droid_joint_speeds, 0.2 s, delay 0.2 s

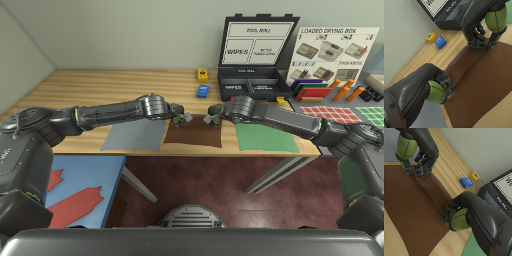R joints 68 42 -79 113 -137 68 -127, 491 -95 24, 2 1 -100, 93 37 2, 5, tips 15 37 124, 21 58 125, 4 56 125, -13 58 122, -28 59 110. L joints 75 36 -88 111 43 -67 62, 495 61 24, 2 -2 -100, -94 34 -3, 7, tips 15 -35 123, 21 -58 125, 4 -57 125, -12 -60 122, -27 -60 109. Torso joints 343. Base. Head 0 52. Camera 98 0 504, 61 0 -79, 0 -100 0

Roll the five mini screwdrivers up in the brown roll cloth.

[0.00, 0.02, 0.00, 0.02, 0.00, 0.00, 0.01, 0.70, 0.000, -0.018, -0.001, 0.000, 0.011, 0.001, -0.001, 0.014, 0.001, 0.000, 0.016, 0.000, -0.001, 0.015, 0.000, 0.00, 0.01, 0.00, 0.02, -0.01, 0.00, 0.01, 0.71, -0.001, 0.011, 0.000, 0.001, -0.009, 0.005, -0.001, -0.012, 0.003, 0.000, -0.013, 0.001, -0.002, -0.013, 0.001, 0.000, 0.000, 0.000, 0.00, 0.00, 0.00]
